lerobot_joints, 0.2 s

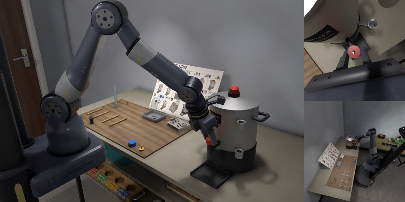R joints 54 42 88 22 34 -51, 406 -403 946, 35 -13 -93, -34 -94 0, 35. Torso joints 541. Base. Camera -332 -892 1460, 64 67 -38, 71 -70 -6
{"j1.pos": 54.3, "j2.pos": 41.5, "j3.pos": 87.7, "j4.pos": 21.7, "j5.pos": 34.3, "j6.pos": -50.5, "grip.pos": 32, "t1.pos": 541.1, "forward.pos": 0.0, "left.pos": 0.0, "turn_left.pos": 0.0}

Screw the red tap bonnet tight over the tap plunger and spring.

{"j1.pos": 51.1, "j2.pos": 40.2, "j3.pos": 90.3, "j4.pos": 9.7, "j5.pos": 27.9, "j6.pos": -20.8, "grip.pos": 27, "t1.pos": 541.0, "forward.pos": 0.0, "left.pos": 0.1, "turn_left.pos": 0.0}
